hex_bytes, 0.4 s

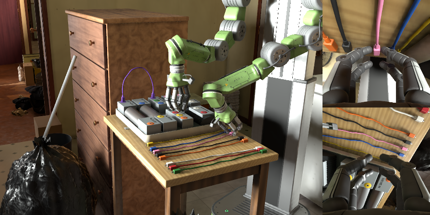R 74 466 1419, 5 100 -4, -71 0 -71, 14, tips 19 -15 147, 18 15 147, -18 14 147, -18 -15 146. L 336 610 1530, 47 81 35, -60 0 80, 17, tips 19 16 146, 18 -16 147, -18 -16 146, -18 16 147. Base. Camera 636, 0 31 95, 100 0 0

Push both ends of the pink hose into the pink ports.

7F980B80C800800800E3A8008008008008008008008008008008008007F97F6810800800800FFF7FE7C87F980083A7FE8008377FF8007B7801800800800
